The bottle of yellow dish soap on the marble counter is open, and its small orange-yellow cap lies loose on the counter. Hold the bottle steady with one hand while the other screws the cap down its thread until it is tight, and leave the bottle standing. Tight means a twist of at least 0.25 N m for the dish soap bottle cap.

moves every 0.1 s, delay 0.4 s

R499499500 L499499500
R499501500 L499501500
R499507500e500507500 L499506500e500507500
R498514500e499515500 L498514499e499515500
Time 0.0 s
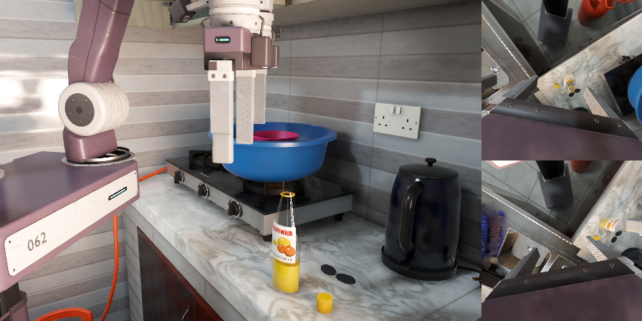C514 R497530377500600500522500597110e435458363 L504530430500600500522500597110e443453443

R498520499e499521500 L498520499e499521500
R499524499e500522500 L499525500e500522500
R499526500e500522500 L499526500e501522500
R499524500e500521500 L499523500e500522500
R499521500e500521500 L499520500e500521500
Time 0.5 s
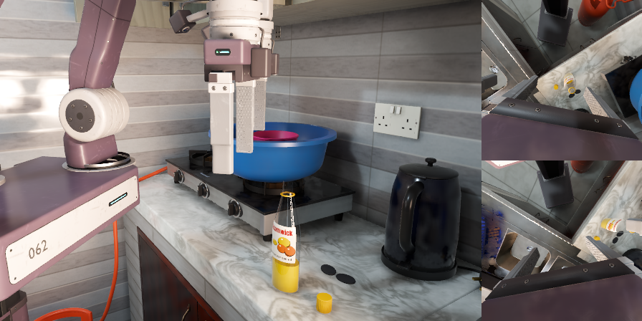C514 R497534378500600500522500598110e435461364 L504535430500600500522500597110e443456443

R499519500e500521500 L499520500e500521500
R498519500e499521500 L498520499e500521500
R498520499e499521500 L498519499e499521500
R499520499e500521500 L499519500e499521500
R499519500e500521500 L499520500e500521500
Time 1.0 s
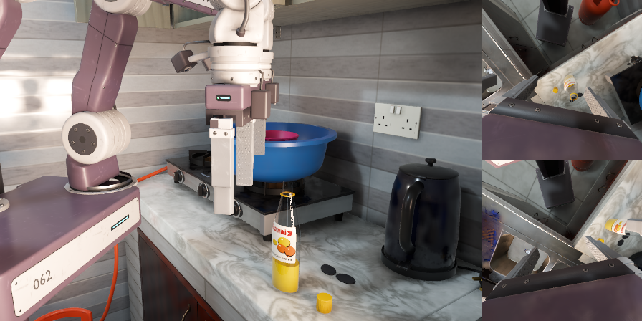C514 R497547377500600500522500598110e435472363 L504547430500600500522500597110e443467443

R499520500e500521500 L499521500e500521500
R499519500e500521500 L499519500e500521500
R499515500e500521500 L499515500e499521500
R499509500e499515500 L499508499e499515500
hold
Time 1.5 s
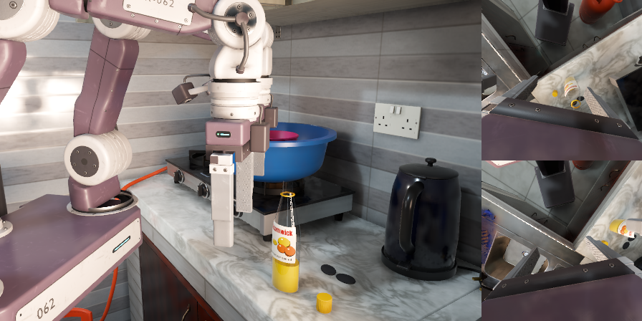C514 R497558377500600500522500598110e435483363 L504558430500600500522500597110e443478443

hold
L498500500
hold
hold
R498501502500497498485 L499499500500500500460
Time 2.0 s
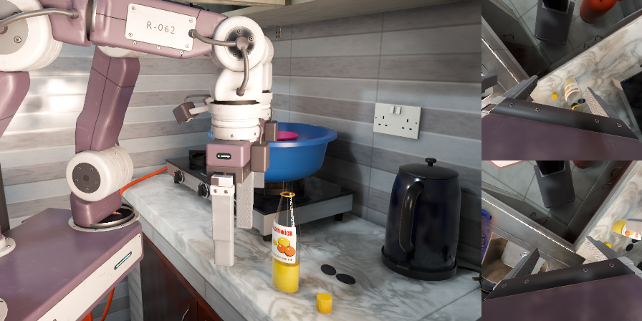C514 R497563377500600500522500598110e435492363 L504564429500600500522500597110e443487443

R497502505501493495500 L499499500500500500460
R495504509502489492500 L499499500500500500460
R494505511502486490500 L498500500500500500485
R494505513501484489500
R494505513501484489500
R494505514502484489500
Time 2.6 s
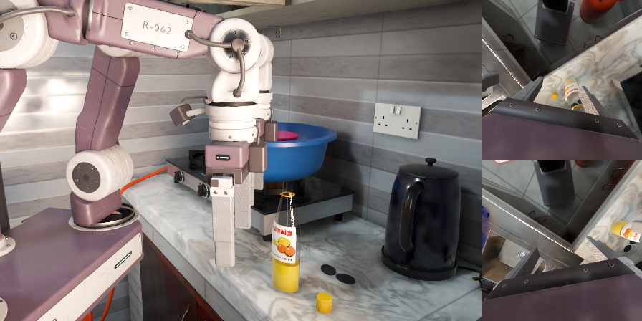C514 R497564378503600500518499598098e433491363 L504564430500600500522500597071e443487443

R494505514502484489500 L500500499500499499500
R494504514501484489500 L500504497500493499500
R494504514500484488500 L501510495500485500500
R493504516501485488500 L503517492500476500500
R492504518502487487500 L507522489500469500500
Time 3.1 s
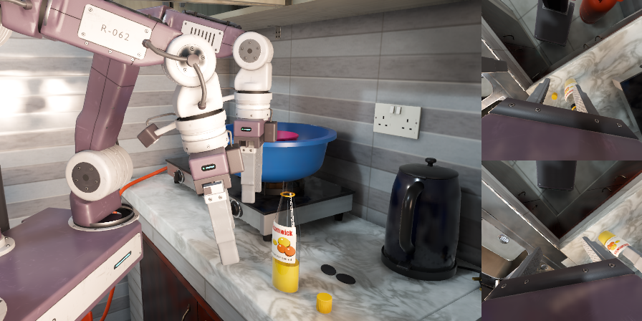C514 R494567384519598505492496600095e421486362 L504564430499600500522500597056e443487443

R491504522505489486500 L511523488500466500500
R490505525507490486500 L514522488500465499500
R491504523506492488500 L517522488500465499500
R492502519505494491500 L519521488499465499500
R495500513504496494500 L522521490499465499500
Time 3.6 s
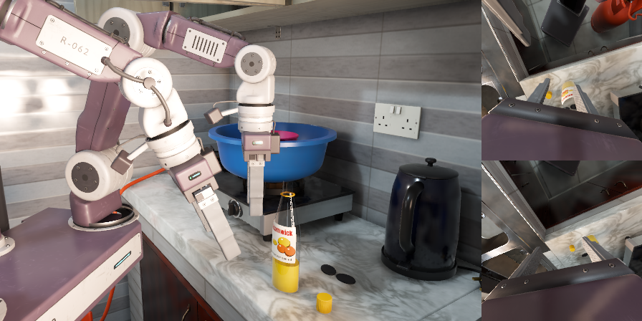C514 R491570394539591516462500593095e410484359 L506571427500600500490500599056e446488442

R497500507503498497500 L523520491500465499500
R498500503 L525520492500465499500
L526520494499465499500
L527521496499465499500
L528522498500465499500
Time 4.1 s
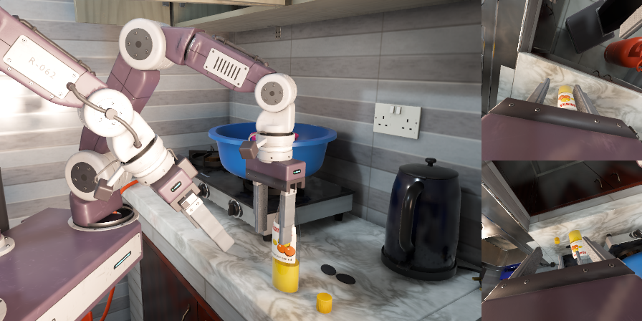C514 R487572404553580530450501587095e404484357 L515582421500600500432499574056e458493438

L529523502500465499500
L528523505500466499500
L524520507500471499500
L518515507500478498500
L510509505500486498500
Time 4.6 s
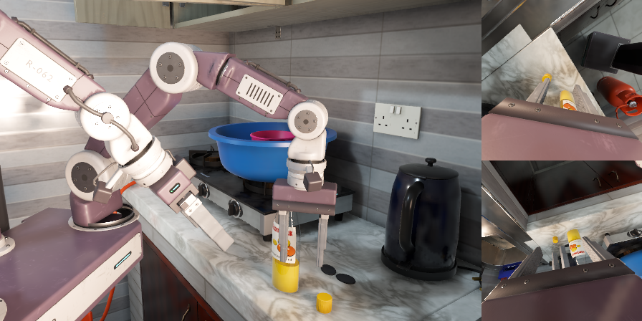C514 R487572405553579531450500586095e404484357 L529594418499600500402499519056e472504434

L505504503500493499500
L502501502500497499500
hold
hold
hold
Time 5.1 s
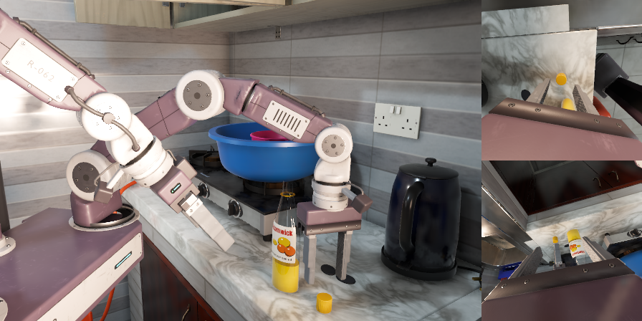C514 R487572405553579531450500586095e404484357 L540604421500600500404500473056e481515434

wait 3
R498499500 L498498500
hold
R498499500
R498499500
hold
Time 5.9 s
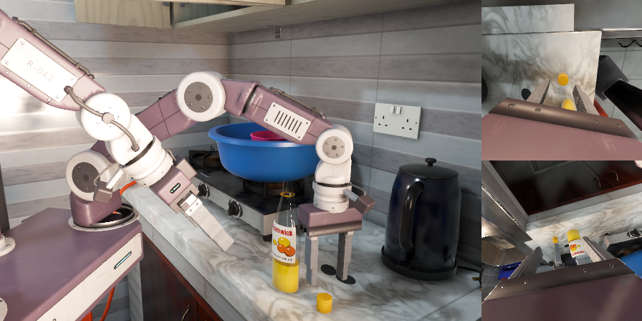C514 R487572405553579531450500586095e404484357 L541604421500600500405500470056e482515434

hold
L498508499
L497518498
L497526498499501500500
L498529498
L499523499
L499516500500500500500
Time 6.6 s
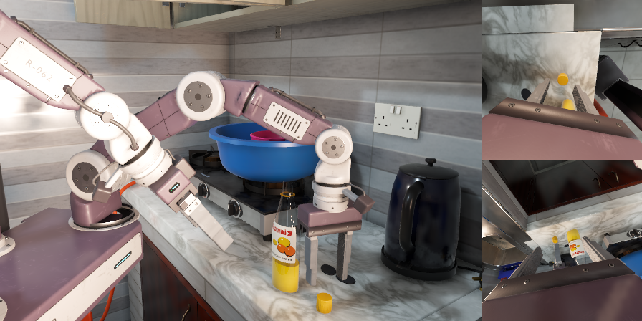C514 R487572405553579531450500586095e404484357 L540605421500600500405500470056e482515434

L499507500
hold
hold
hold
hold
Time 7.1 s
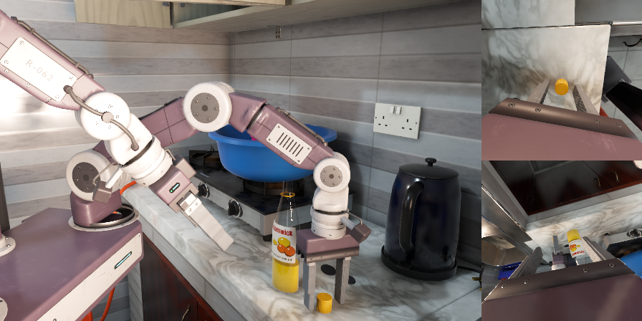C514 R487572405553579531450500586095e404484357 L540618420500600500404500471056e485520433

L499499500500500500460
L499499500500500500460
L499499500500500500460
L499499500500500500471
hold
hold
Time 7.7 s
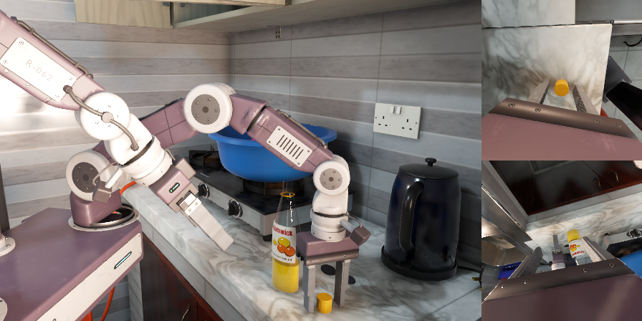C514 R487572405553579531450500586095e404484357 L540618420500600500404500471054e485521433

R503501504501499498500 L499495500
R510505512503498494500 L498488501
R521510523506498490500 L498477502500497500500
R529514533509497486500 L497466504500491500500
R534517540510496483500 L496455506500485500500
R535517543511496482500 L493446509500481501500
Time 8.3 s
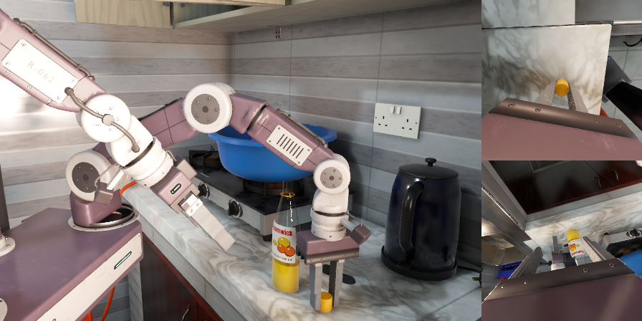C514 R488572406554577532449500586095e404484357 L540617420500600500404500471028e485520433

R531514538511497484500 L491441511500479501500
R523510531510497486500 L489439513501478501500
R515506521507497490500 L487440515501478501500
R509503512504498494500 L484441517501478501500
R504501505503499497500 L480444520500478501500
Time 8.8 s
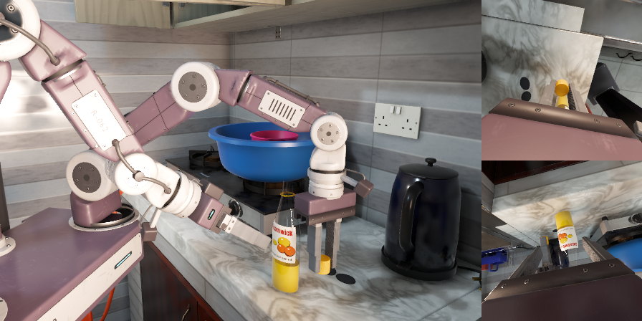C514 R503580422568558544445501583095e425489371 L539599423501600499412500453028e479511436

L476448524500478501500
R499499500 L473458525500480501500
L474472523501484501500
L479485518501489501500
L486494511501493501500
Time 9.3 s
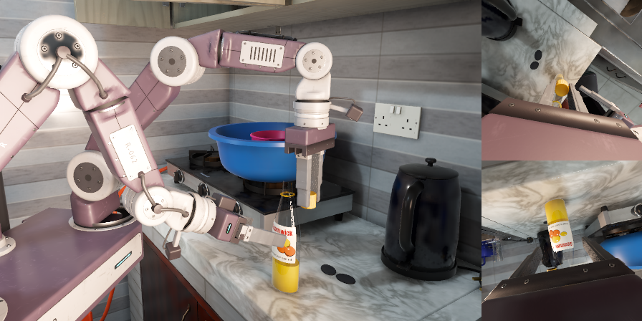C514 R512584433574542553442500581095e438498380 L531565433501600499440500420028e468500441

L492498505
hold
hold
hold
hold
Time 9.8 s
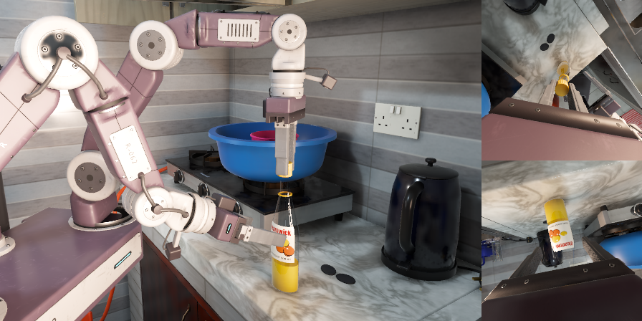C514 R511584433574542553442500581095e438498381 L521555442500600500459500409028e458492446

L498499500
hold
hold
L499499499
hold
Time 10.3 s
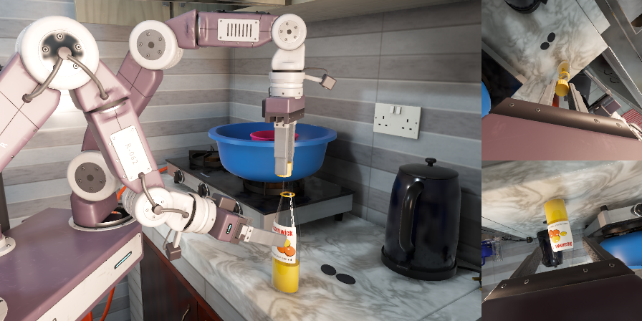C514 R512584433574542553442500581095e438498381 L521555443500600500459500409028e457492446

hold
hold
L499499498
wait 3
R509505506
R520511513500501500500
R529516519
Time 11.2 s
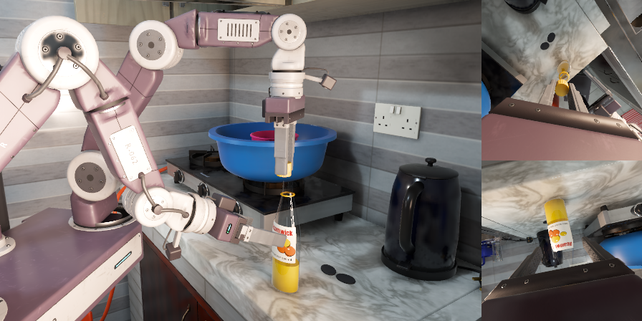C514 R512584433574542553442500581095e438498381 L521555442500600500459500409028e457492446

R531518522
R525514518
R516509512 L498499499
R507503505
hold
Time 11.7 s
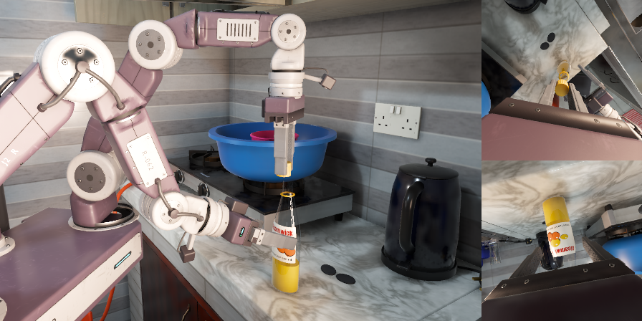C514 R519588438574542552442500582095e443503384 L521555442500600500459500409028e457492446

hold
hold
hold
R499499499500500500460
R499499499500500500460
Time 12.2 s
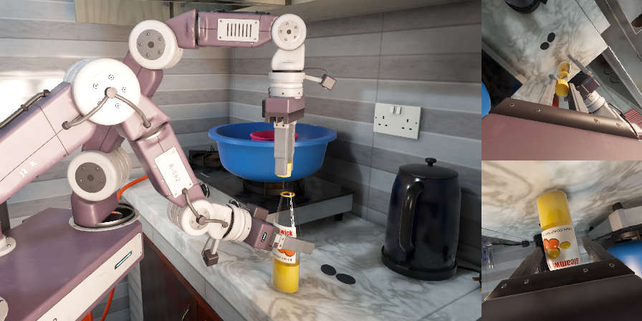C514 R527593444574542552442500582095e449510388 L521555442500600500459500409028e457492446

R499499499500500499460
R498499499500500499460
R499499499500500500490
R499499499500500500490
R499499499500500500490
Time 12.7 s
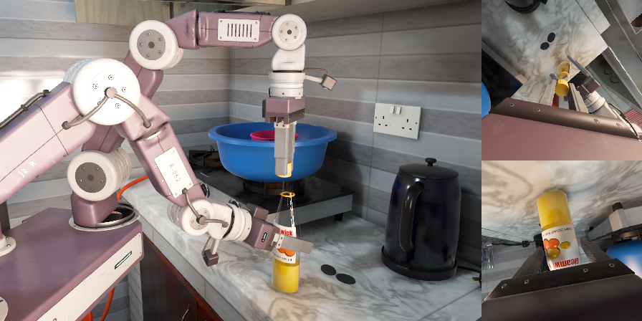C514 R527593444574542552442500582071e449510388 L521555443500600500459500409028e457492446

hold
hold
hold
hold
hold
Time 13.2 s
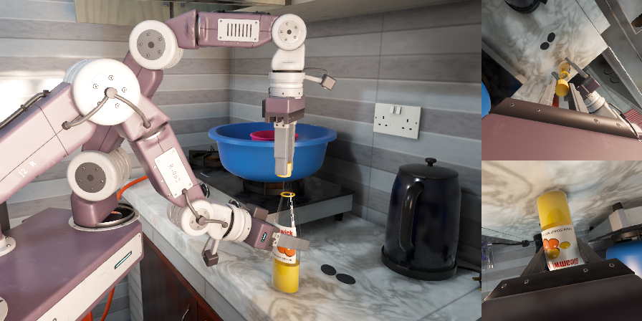C514 R527593443574542552442500582067e449510388 L521555443500600500459500409028e457492446

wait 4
L499499498
L501500497
L502501495
L502501495
L502501495
L502502495
L501503496
L499504498
L498504499
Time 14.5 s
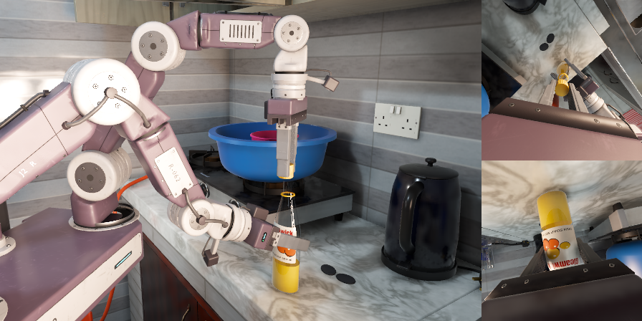C514 R527593443574542552442500582067e449510388 L522556441500600500459500409028e459493445

L498504499
L498505499
L499505499
L499505499
L498505499
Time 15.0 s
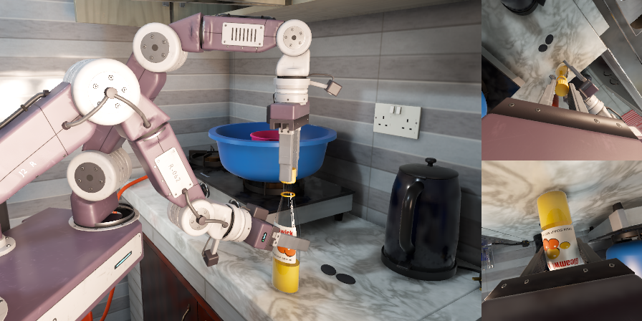C514 R527593443574542552442500582067e449510388 L523558440500600500459500409028e459493445

L498504499
L499504499
L499504499
hold
L498500499
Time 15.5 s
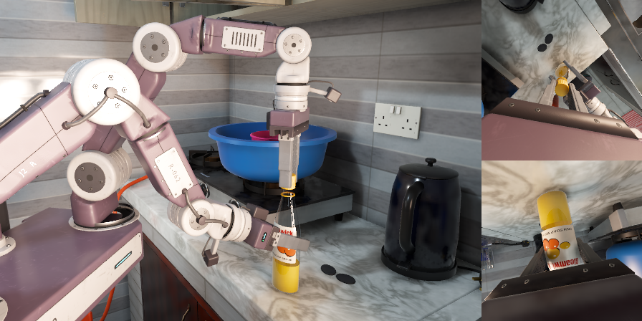C514 R527593443574542552442500582067e449510388 L523561440500600500459500409028e459493445

hold
hold
L498500499500505500500
L498500499500525500500
L498501499500546500500
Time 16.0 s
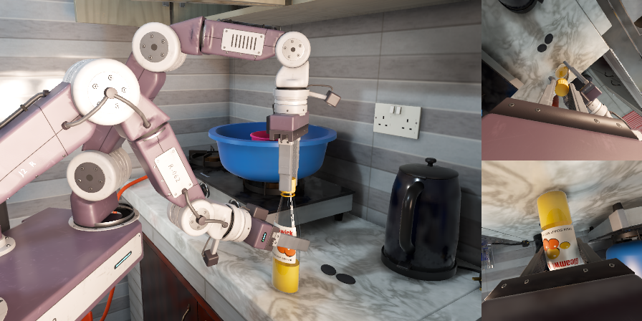C514 R527593443574542552442500582067e449510388 L523563440500600500459500409028e459493445

L499501499500556500500
L499500499500557500500
L499500499500557500500
L498500499500558500500
L498501499500558500500
L499500499500558500500
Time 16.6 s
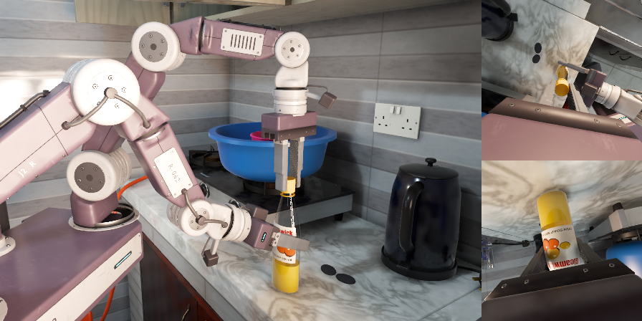C514 R527593443574542552442501582067e449510388 L523563440500600500417500444028e459493445

L499500499500557500500
L499500499500557500500
L499500499500558500500
L499501499500558500500
L499500499500558499500
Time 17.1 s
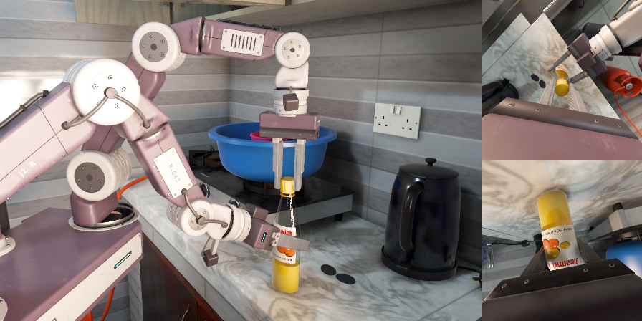C514 R527593443574542552442501582067e449510388 L523563440500600500410500543028e459493445

L499500499500558499500
L499500499500557500500
L499500499500557500500
L499500499499558500500
L499500499499558500500
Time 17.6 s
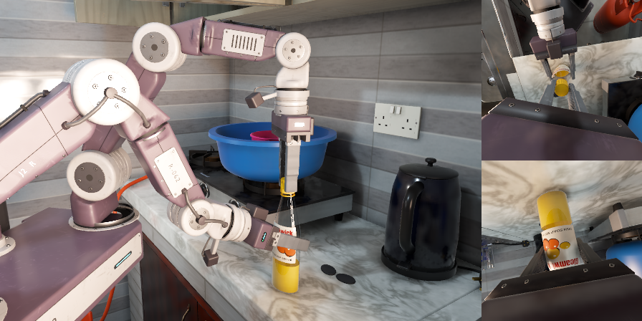C514 R527593443574542552442501582067e449510388 L523563440500600500492500600028e459493445

L499500498500557500500
L498500498500554500500
L498501498499544500500
L498500499499533500500
L498500499499527500500
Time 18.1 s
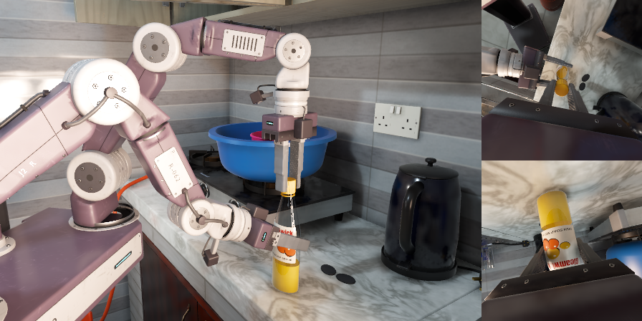C514 R527593444574542552442501582067e449510388 L523564440500600500583500556028e459493445

L499500499499527500500
L498501498500527500500
L498501498500525500500
R499499499500500500500 L499499499500494500500
hold
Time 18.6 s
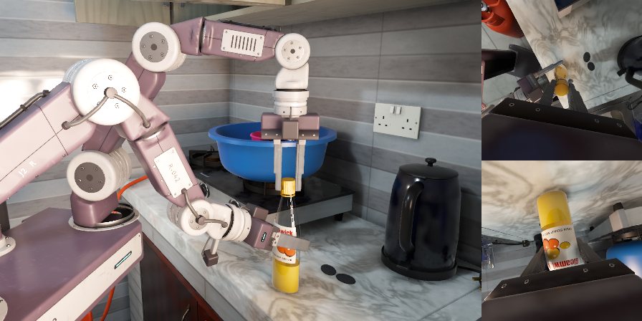C514 R527593443575542552443501582067e449510388 L523564440500600500599500486028e459493445

hold
hold
hold
R499499499500501500529 L499499499500498500524
hold
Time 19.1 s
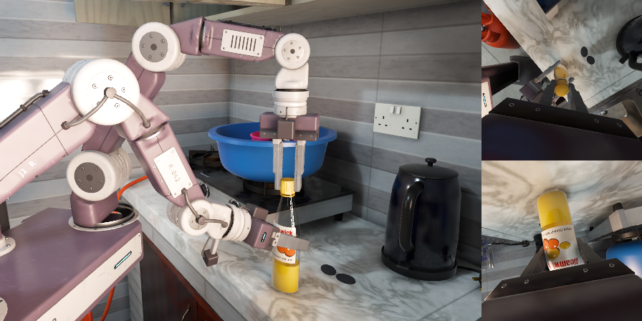C514 R527593443574542552442500582067e449510388 L523564440500600500596500471028e459493445

hold
R499499499
R496498497500501499500 L498497499
R490494493 L498490500
R482489488 L499484504
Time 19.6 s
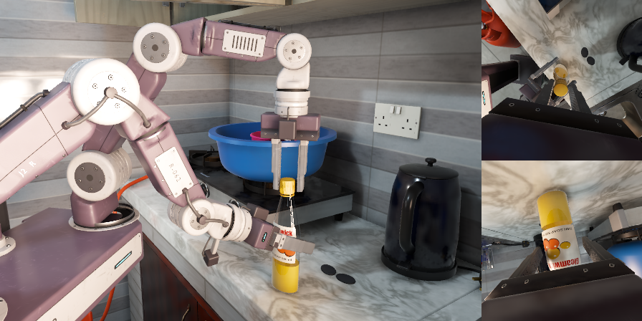C514 R527593443574543552442500582096e449510388 L523564440500600500596501472051e460494445

R473483482 L502480516
R466481477 L505480528
R464480476 L507485537
R466481477 L507492539
R473484481 L505496532
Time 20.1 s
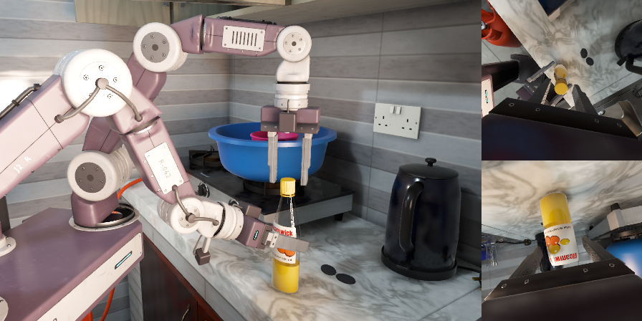C514 R523590440575542551443501582096e446507387 L523559442500600500596500473052e459493445

R480489487 L503497522
R490494493 L502498510
L500499502
L499499499
R499499499
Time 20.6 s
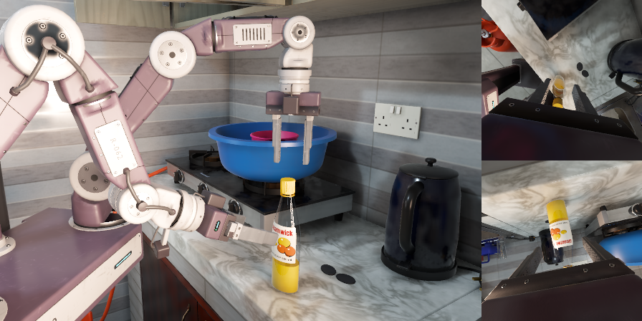C514 R506581429575542551443501582096e434495379 L527554459500600500596500473052e464497452

hold
hold
hold
hold
hold
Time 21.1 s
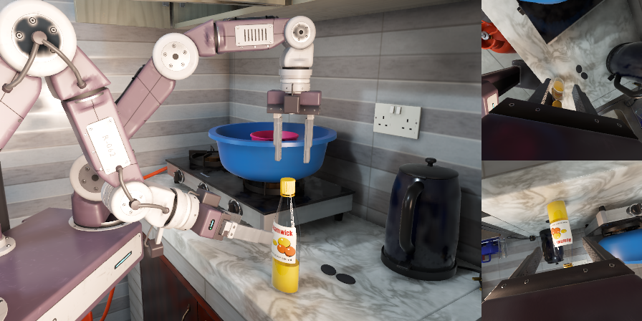C514 R505580428575542551443501582096e432494377 L527554461500600500596500473052e465497453

hold
hold
hold
hold
hold
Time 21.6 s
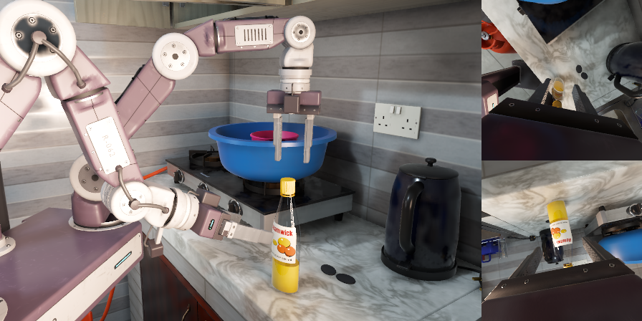C514 R505580428575542551443501582096e432494377 L527554461500600500596500473052e465497453

done
